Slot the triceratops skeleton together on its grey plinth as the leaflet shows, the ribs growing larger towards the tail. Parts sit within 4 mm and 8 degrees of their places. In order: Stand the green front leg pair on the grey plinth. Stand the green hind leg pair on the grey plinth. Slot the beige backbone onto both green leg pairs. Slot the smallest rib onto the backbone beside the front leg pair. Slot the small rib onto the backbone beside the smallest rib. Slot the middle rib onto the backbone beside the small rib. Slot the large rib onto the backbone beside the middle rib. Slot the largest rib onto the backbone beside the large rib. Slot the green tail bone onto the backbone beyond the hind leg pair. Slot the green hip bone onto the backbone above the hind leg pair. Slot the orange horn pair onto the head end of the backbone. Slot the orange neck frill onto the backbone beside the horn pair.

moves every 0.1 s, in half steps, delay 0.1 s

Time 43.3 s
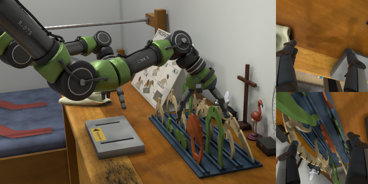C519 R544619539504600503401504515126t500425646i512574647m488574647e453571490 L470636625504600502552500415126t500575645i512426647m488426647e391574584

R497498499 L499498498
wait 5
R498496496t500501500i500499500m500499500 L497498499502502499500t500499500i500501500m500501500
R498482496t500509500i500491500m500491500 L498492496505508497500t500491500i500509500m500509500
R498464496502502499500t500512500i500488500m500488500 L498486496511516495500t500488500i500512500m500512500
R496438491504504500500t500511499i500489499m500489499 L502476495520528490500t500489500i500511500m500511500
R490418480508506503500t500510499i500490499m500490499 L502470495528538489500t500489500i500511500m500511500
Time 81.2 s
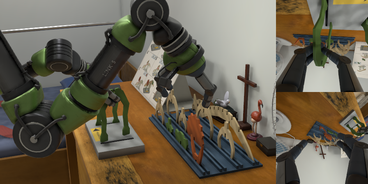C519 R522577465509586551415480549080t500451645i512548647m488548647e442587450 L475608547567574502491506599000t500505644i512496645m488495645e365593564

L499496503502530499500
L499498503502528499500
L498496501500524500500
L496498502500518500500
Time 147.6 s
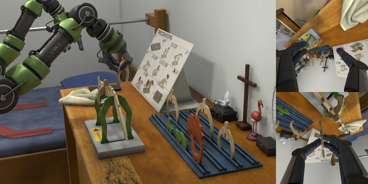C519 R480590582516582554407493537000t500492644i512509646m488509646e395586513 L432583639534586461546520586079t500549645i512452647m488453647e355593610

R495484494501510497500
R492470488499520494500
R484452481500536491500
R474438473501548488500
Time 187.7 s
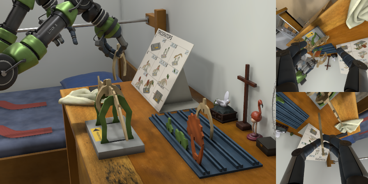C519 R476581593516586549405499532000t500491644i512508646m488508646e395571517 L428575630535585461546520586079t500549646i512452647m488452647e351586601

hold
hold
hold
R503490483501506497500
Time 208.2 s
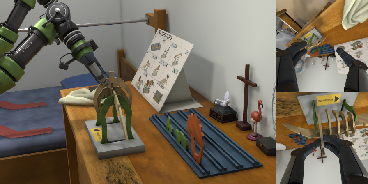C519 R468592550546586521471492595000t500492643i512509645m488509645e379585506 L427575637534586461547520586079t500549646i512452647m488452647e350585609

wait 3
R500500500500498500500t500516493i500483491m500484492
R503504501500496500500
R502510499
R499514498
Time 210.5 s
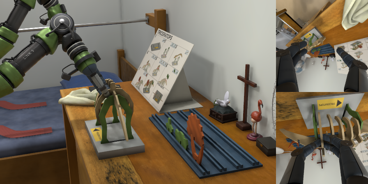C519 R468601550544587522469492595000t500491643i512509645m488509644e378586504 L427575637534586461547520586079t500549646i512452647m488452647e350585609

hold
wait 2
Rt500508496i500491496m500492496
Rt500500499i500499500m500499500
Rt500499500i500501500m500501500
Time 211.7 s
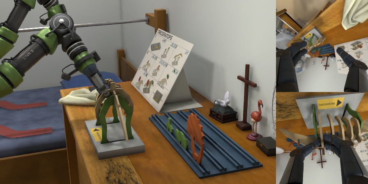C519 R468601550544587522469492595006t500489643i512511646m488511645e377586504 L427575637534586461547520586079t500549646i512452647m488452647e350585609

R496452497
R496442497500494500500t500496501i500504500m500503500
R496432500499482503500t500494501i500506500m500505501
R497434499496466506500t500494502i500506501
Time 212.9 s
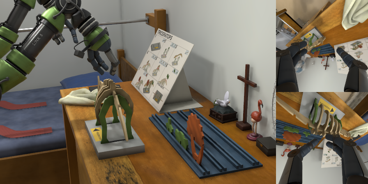C519 R472584553517591539421490560019t500481645i512517646m488518647e388582505 L427575637534586461547520586079t500549646i512452647m488452647e350585609

hold
hold
hold
R497500499
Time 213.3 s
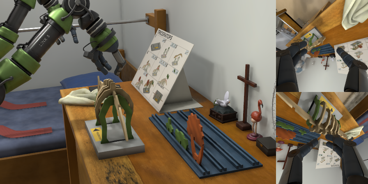C519 R474584554511590542415487551020t500481645i512517646m488518647e390581504 L427575637534586461547520586079t500549646i512452647m488452647e350585609

hold
hold
B505497500
B515493500
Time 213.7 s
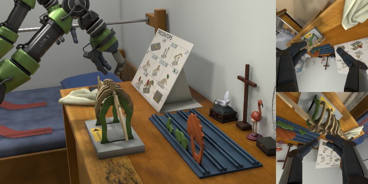C519 R474585554512590542415487551020t500481645i512517646m488518647e390581504 L427575637534586461547520586079t500549646i512452647m488452647e350585609

B526487500
B536483500
B543479500
B547476500
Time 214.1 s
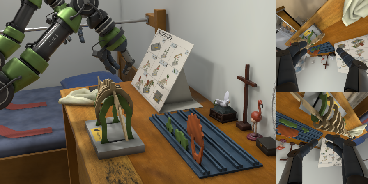C519 R483584552512590542415487551020t500481645i512517646m488518647e401581502 L437574635535585461547520586079t500549646i512452647m488452647e361585607

B549475500
B548476500
B545478500
B539481500
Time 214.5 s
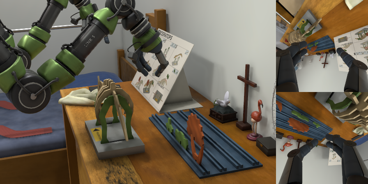C519 R511585547511590543415487551020t500481645i512517646m488518647e429581497 L464575630534586461547520586079t500549646i512452647m488452647e389585601

B531485501
B521489500
B511494500
R491494500
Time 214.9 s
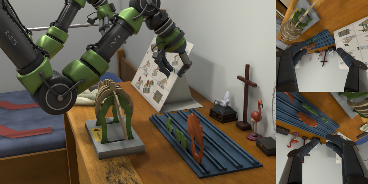C519 R524585544511590543415486551020t500481645i512517646m488518647e439581495 L477575627534586462546520586079t500549646i512452647m488452647e399586599

hold
hold
hold
hold
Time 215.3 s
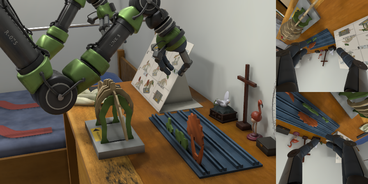C519 R523584544512590542415487551020t500481645i512517646m488518647e440581494 L476575627535586461547520586079t500549646i512452647m488452647e400586599

hold
hold
hold
hold
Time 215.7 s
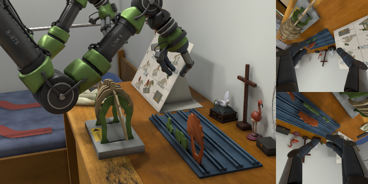C519 R524585544511590542415487551020t500481645i512517646m488518647e440581495 L477575627534586461547520586079t500549646i512452647m488452647e400585599

hold
hold
hold
R503516501500490500500
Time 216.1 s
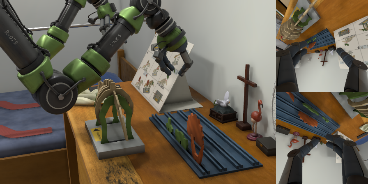C519 R523584544512590542415487551020t500481645i512517646m488518647e440581495 L476575627534586461547520586079t500549646i512452647m488452647e400585599

R504536505498480501500
R506564513497464499500
R506586522499450498500
R501604535502438495500
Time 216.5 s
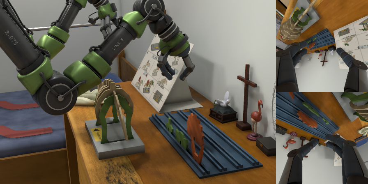C519 R525591546506590542409487539020t500481645i512517646m488518647e439582493 L477575627534586461547520586079t500549646i512452647m488452647e400585599

R495614549507430492500
R488616563509428487500
R483612570513430485500
R481600567515442484500
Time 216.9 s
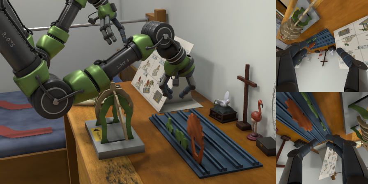C519 R524608553493589544401490505020t500481645i512517646m488518647e437583491 L477575627534586461547520586079t500549646i512452647m488452647e400585599

R483586557513456485500
R486568540510472489500
R490554525507484492500
R494532512
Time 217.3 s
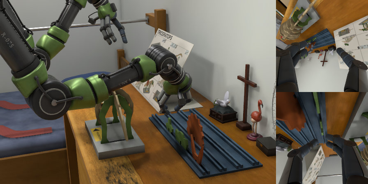C519 R521624564487587547403498476020t500481645i512517646m488518647e436583492 L477575627534586461547520586079t500549646i512452647m488452647e400585599

hold
R497502499
hold
hold
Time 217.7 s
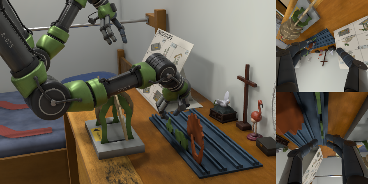C519 R521628565487587548404500473020t500481645i512517646m488518647e435584492 L477575627534586461547520586079t500549646i512452647m488452647e400585599

hold
hold
R497510499
R495520498t500503500i500497500m500496500
R495530498t500505498i500497499m500496499
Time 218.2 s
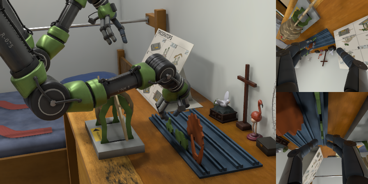C519 R521629565487587548404500473019t500481645i512517646m488518647e435584492 L477575627534586461547520586079t500549646i512452647m488452647e400585599

R496534497t500503500i500498500m500497500
R498534496t500506498i500496499m500496499
R499530498t500500501i500499501m500500501
R499520498t500504499i500496499m500496499
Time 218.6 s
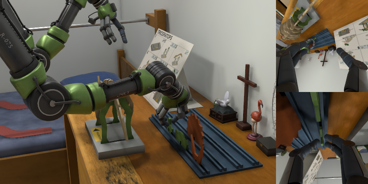C519 R520635565487587548404500473009t500487644i512513646m488513646e435584491 L477575627534586461547520586079t500549646i512452647m488452647e400585599

Rt500497501i500501500m500501500
Ri500501500m500501500
Rt500502501i500498501m500497501
hold
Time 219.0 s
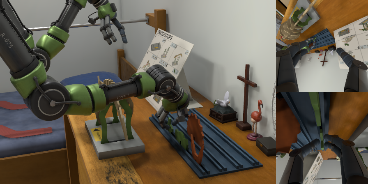C519 R521637565487587548404500473011t500485645i512513646m488514646e435584491 L477575627534586461547520586079t500549646i512452647m488452647e400585599

Rt500504500i500496500m500495500
Rt500505500i500495500m500494500
Rt500501500i500495500m500494500
Rt500503499i500498499m500497499
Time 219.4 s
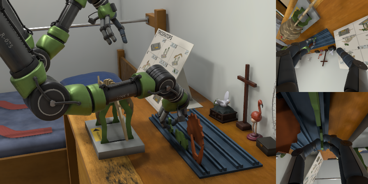C519 R520637565487587548404501473003t500489646i512510647m488509648e435584491 L477575627534586461547520586079t500549646i512452647m488452647e400585599

Rt500511494i500493496m500492495
Rt500518491i500489494m500487493
Rt500519490i500487494m500485493
Rm500485493
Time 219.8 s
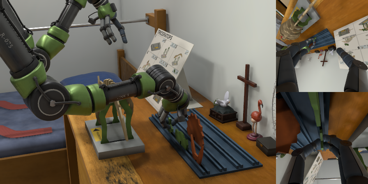C519 R520637565487587548404500473001t500491645i512509646m488508647e435584491 L477575627534586461547520586079t500549646i512452647m488452647e400585599

Ri500486494
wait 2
R499482498
R498464496
R495442489498504501500
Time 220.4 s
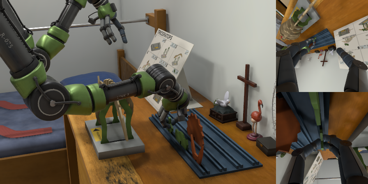C519 R520634565487586548404500473000t500491644i512509646m488508647e435584491 L477575627534586461547520586079t500549646i512452647m488452647e400585599

R490424478495510503500
R484408457489524505500
R478396435486540507500
R476392414486556507500
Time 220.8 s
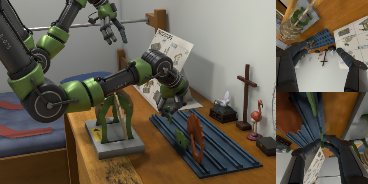C519 R519623561489588546402498481000t500491644i512509646m488508647e433585490 L477575627534586461547520586079t500549646i512452647m488452647e400585599

R478394404487566506500
R482404407490566503500
R486418416494562501500
R490438434497548499500
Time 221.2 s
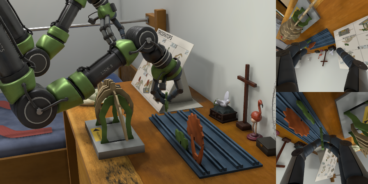C519 R516604544505591541402496521000t500491644i512509646m488508647e427587487 L477575627534586461547520586079t500549646i512452647m488452647e400585599

R493456452499536498500
R495474471
R496486487500510500500
R497496495
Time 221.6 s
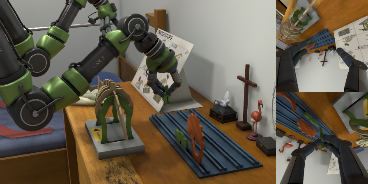C519 R515598538512591540407496536000t500491644i512509646m488508647e425588486 L477575627534586461547520586079t500549646i512452647m488452647e400585599

hold
hold
B500501500
Rt500516492i500486493 B497508500
B492521500
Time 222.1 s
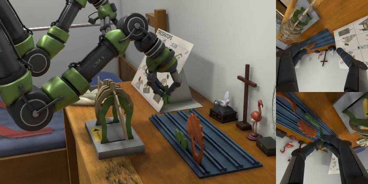C519 R515598538512591540407496537000t500491644i512509646m488508647e425588486 L477575627534586461547520586079t500549646i512452647m488452647e400585599

B488536499
B485546499
B483549500
B483546500
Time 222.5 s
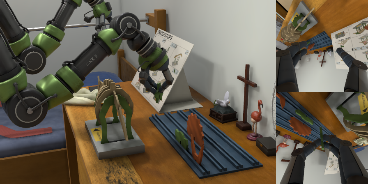C519 R508598548512591540407496537000t500491644i512509646m488508647e417588498 L470575637534586462547520586079t500549646i512452647m488452647e392586611

B487538500
B492525500
hold
hold
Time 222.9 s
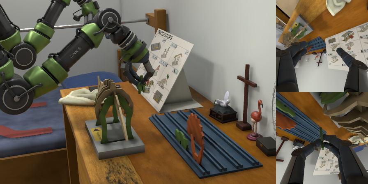C519 R496598566512591539407497537000t500491644i512509646m488508647e407588512 L457575655535585461547520586079t500549646i512452647m488452647e382585625

hold
hold
hold
hold
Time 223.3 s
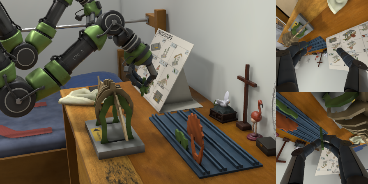C519 R499599562512591540407496537000t500491644i512509646m488508647e408588512 L460575651534586462547520586079t500549646i512452647m488452647e382585625

hold
hold
Rm500484492
hold
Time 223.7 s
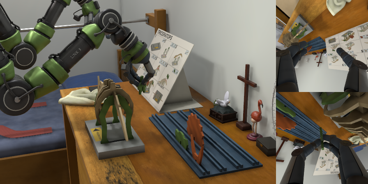C519 R497598565512591539407496537000t500491644i512509646m488508647e407588512 L458575654534585461547520586079t500549646i512452647m488452647e382585625

hold
hold
R495496498500502500500 L496500497i500501500
R493490486499510498500 L497508484500506500500t500491500i500509500m500509500
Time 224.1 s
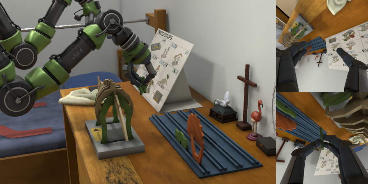C519 R498598564512591540407496537000t500491644i512509646m488508646e408588512 L459575653534586461547520586079t500549646i512452647m488452647e382585625

R488480466499520498500 L498518463500514500500t500488500i500512500m500511500
R478466440498538496500 L498532432501526497500t500489500i500512500m500511500
R466456421500552496500 L499542405503538496500t500488500i500512500m500512500
R451450408502566495500 L496554382504548494500t500488500i500512500m500512500
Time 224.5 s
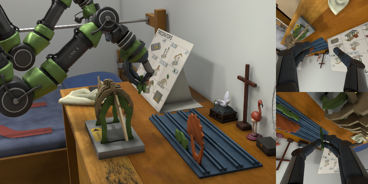C519 R496596559517591538412497547000t500491644i512509646m488508646e406589511 L459578648532586459552520583059t500538646i512463647m488462647e380587623

R438452403505574496500 L497560368505554493500t500488500i500512500m500512500
R428464406507578497500 L494568368505560491500t500497499i500503499m500503499
R423480415509576496500 L492572373506560488500t500490497i500508498m500508498
R433508430509564496500 L491576398505554487500t500498500i500501500m500502500
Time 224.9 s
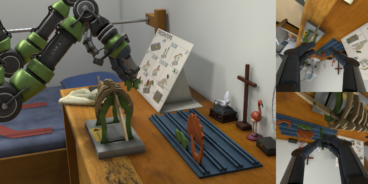C519 R488588544533589530437498578000t500491644i512509646m488508646e398590507 L459588627521586454575515564034t500526646i512475647m488474647e371590613

R446532448506550495500 L491574427503542488500t500491498i500506499m500507499
R466548467504532498500 L494566456502528490500t500501501i500501501m500501501
R481550483502518499500 L496554478502516495500t500496499i500504499m500504499
R492534493 L497534490t500503502i500499501m500500501
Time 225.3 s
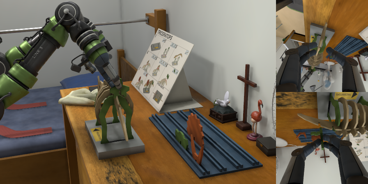C519 R478591533544587521465495594000t500491644i512509646m488508646e388592502 L457600613514586451591509541023t500520644i512479646m488479646e362592608

R496518497 L499516498t500502501
Lt500503501
hold
hold
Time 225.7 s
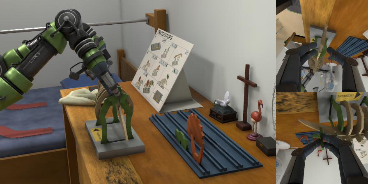C519 R478596533545587520468495595000t500491644i512509646m488508646e385592500 L458605612513586451592508538026t500522645i512479647m488479647e360592607

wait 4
R498498501 L498498501
hold
hold
hold
R499502503 L498512501
R499504503 L498526501t500496500i500504500m500504500
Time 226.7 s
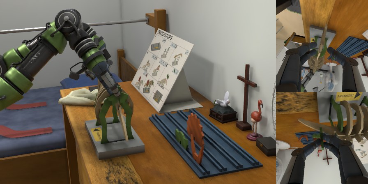C519 R478596533545587520468495595000t500491644i512509646m488508646e385592500 L457605612513586451592507538027t500523645i512479647m488479647e360592607

R499504503 L498538501t500497499i500503499m500503499
L497542499t500491497i500508498m500508498
L497540499t500497499i500502499m500503499
R497502499 L497536499t500493498i500505499m500506498
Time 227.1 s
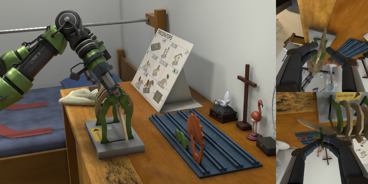C519 R478596533545587520468495595000t500491644i512509646m488508646e385592500 L458610612513586451592508538019t500518644i512483646m488483646e358592607

R497506499t500515493i500485493 L497524499t500499502i500502501m500503501
R497512499 L497512499
R497516499 Lt500499502i500502501m500502501
R499518498 Lt500496500i500504500m500504500
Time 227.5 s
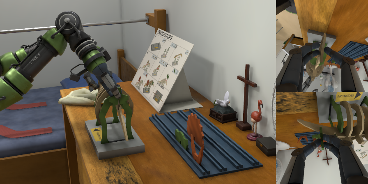C519 R478597533545587520468495595000t500491644i512508646m488508646e384592500 L457615612513586451592508538011t500515645i512486646m488487646e356592606

R497518499 Lt500495500i500504500m500505500
R497520499 Lt500495500i500504500m500499500
R497522499 Lt500501500i500504500m500499500
R499522498 Li500504500
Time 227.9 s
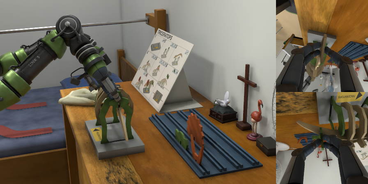C519 R478601533545587520468495595000t500491644i512508646m488508646e383592498 L457615612513586451592507538004t500511646i512490646m488488647e356592606

R499520498 Lt500501500i500502500
R499518498 L499500498t500491497i500505498m500507498
Lt500483493i500510495m500512495
Lt500479490i500514493m500516493
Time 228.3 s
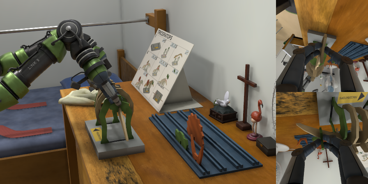C519 R478603533545587520468495595000t500491644i512508646m488508646e382592498 L457615612513586451592507538004t500511645i512492647m488488647e356592606

R497502499 Lt500481490i500514493
R497500499 Li500515493
R497498499
hold
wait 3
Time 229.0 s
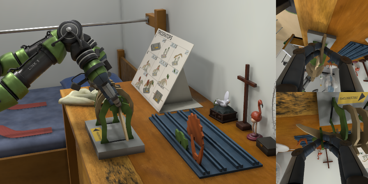C519 R478604533545587520468495595001t500490645i512509646m488508646e381592498 L457615612513586451592508538000t500508645i512493646m488489646e356592606

Rt500508497i500492497m500492496
Rt500501500i500499500m500499500
Rt500499500i500501500m500501500
Rt500497500i500503500m500502500
Rt500497499i500504499m500504499
Rt500497500
Ri500502500m500504500
Rt500499500m500504501
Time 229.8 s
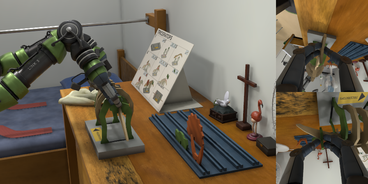C519 R478604533545587520468495595008t500487645i512513646m488511646e381592498 L457615612513586451592508538000t500508645i512493646m488489646e356592606

R498494501
R500482500m500504501
R503468501
R507456501
R512452503t500499500i500501500
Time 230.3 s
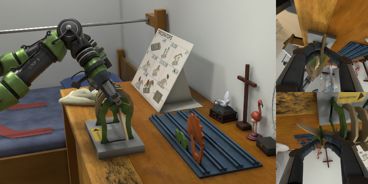C519 R478601533545587520468495595011t500486645i512514646m488515646e383592498 L457615612513586451592508538000t500508645i512493646m488489646e356592606

R514454502
R516464497t500498501
R514478487
R510494480
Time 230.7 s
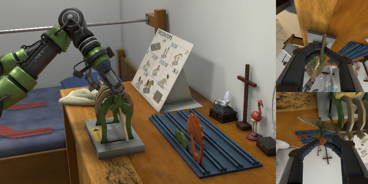C519 R481594534545587520468495595013t500485645i512514646m488515646e388592502 L457615612513586451592508538000t500508645i512493646m488489646e356592606

R505506482i500501500
R501512488
R498512496
R497512499
